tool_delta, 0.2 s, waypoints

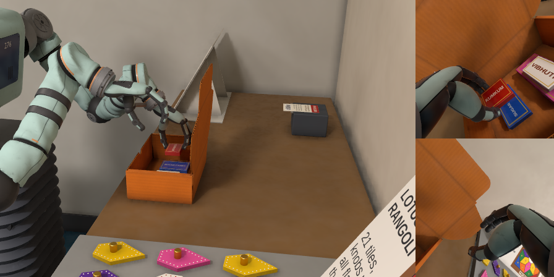R -113 343 924, 42 91 -5, 90 -42 -13, 40, tips 13 14 104, 18 65 105, 4 67 105. L -77 485 1132, 5 100 -8, -99 6 13, 36, tips 13 -15 105, 18 -63 105, 3 -64 105. Base. Camera 556, 1 38 92, 100 -2 0

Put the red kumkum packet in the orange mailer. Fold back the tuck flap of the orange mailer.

R501500501500499499496t500501500i500498500m500496500 L494501535500502500485t501492499i500505499m500503499 B500499500
